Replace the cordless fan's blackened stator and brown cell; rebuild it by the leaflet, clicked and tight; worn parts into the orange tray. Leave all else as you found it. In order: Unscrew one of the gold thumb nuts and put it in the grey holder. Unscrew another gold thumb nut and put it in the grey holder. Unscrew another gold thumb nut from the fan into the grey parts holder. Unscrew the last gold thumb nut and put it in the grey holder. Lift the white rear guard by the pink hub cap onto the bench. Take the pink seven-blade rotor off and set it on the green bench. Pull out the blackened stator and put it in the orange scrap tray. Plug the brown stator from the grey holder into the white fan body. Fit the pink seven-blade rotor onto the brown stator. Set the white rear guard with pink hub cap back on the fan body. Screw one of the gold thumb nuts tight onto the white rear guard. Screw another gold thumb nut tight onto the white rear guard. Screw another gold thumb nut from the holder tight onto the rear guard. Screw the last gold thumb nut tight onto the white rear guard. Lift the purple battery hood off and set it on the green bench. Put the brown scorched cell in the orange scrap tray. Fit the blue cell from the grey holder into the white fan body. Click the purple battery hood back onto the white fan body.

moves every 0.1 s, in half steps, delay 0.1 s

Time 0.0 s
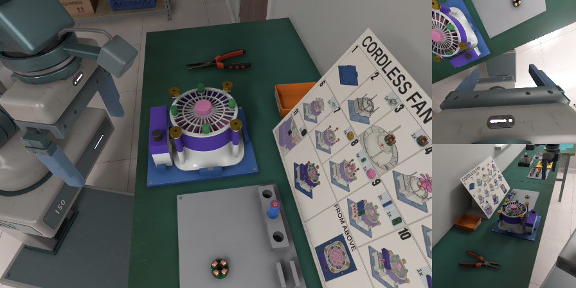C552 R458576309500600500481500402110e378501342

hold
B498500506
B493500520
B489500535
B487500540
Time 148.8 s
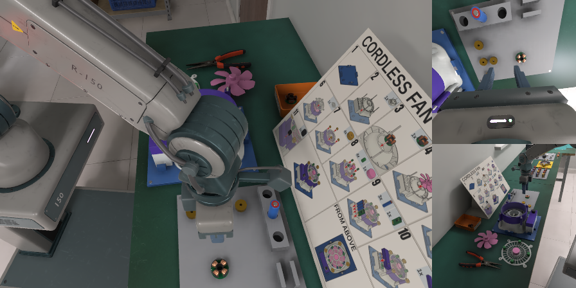C552 R496620295499600501506501400043e424518327

R502534441498492499500
R499516472500496500500
hold
hold
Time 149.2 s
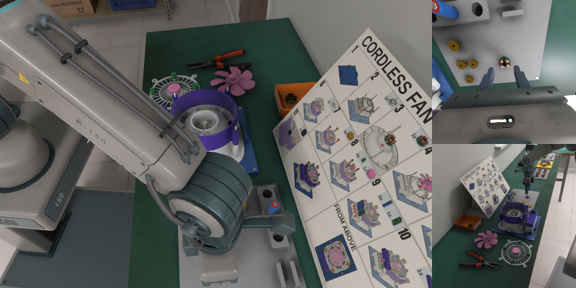C552 R497626284500600501511501401043e429523319

hold
hold
R501520498
R499540497498500499500
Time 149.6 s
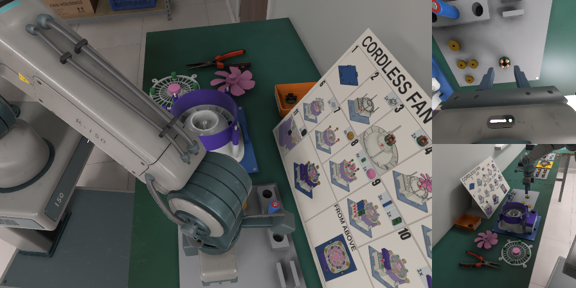C552 R497626285500600501511501401043e429523319

R499548497
R498540499
R500532500
R500524500
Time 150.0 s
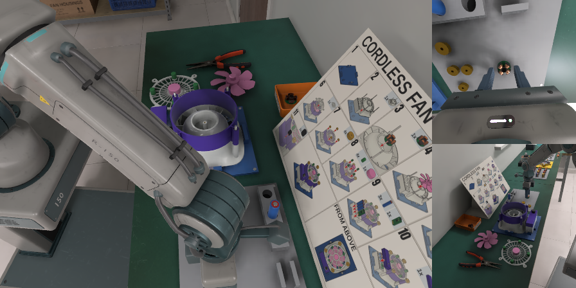C552 R496635284500600500511500401043e432526318

R500512500
hold
R500500500
hold
hold
R500502500
R500504500
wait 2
R500498500
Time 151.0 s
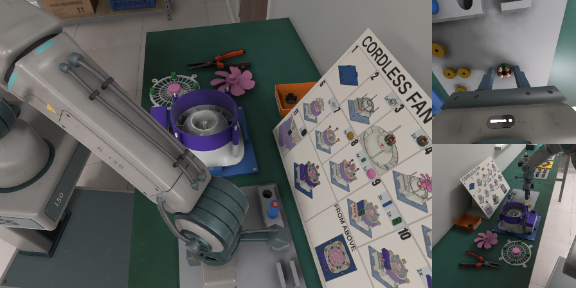C552 R497637284500600500511500401043e433527317

R500494500
hold
hold
R500500500500500500460
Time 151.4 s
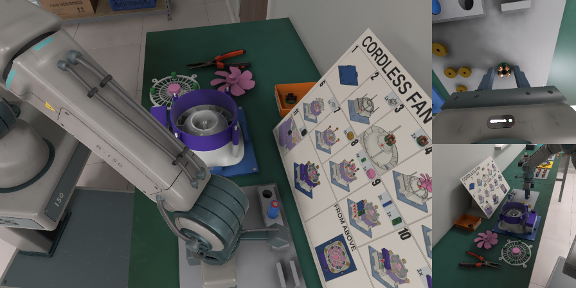C552 R497637284500600500511500401043e432527317

R500500500500500500460
R500500500500500500468
hold
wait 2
R499466510
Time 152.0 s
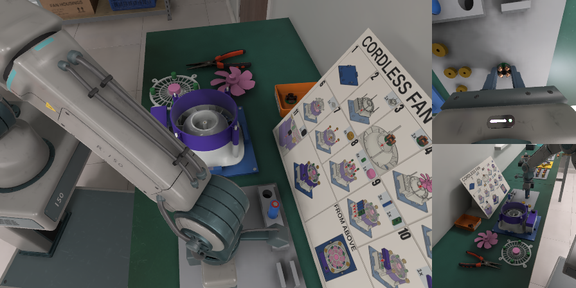C552 R497637284500600500511500401029e433527317

R497434527
R494426559
R491440586
R492446601
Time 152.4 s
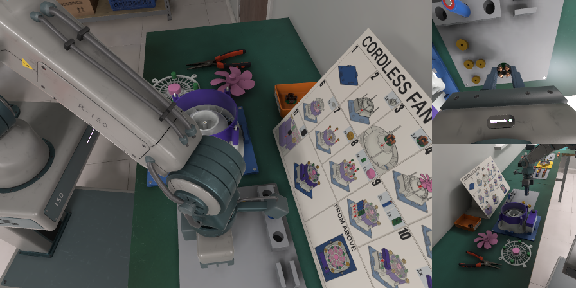C552 R496625293500600500511500401029e428521322

R491446605502498501500
R491446605
R489448604
R491450605
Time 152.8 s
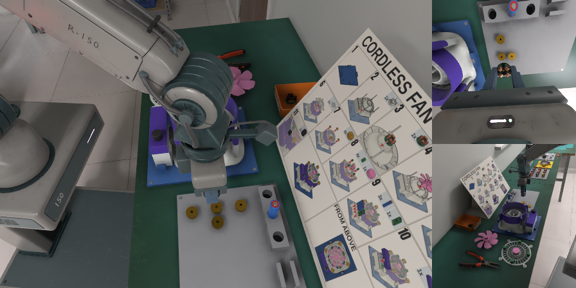C552 R493613315500600500512500401029e419513333

R491454605
R489462609
R490470613
R490476613500498500500
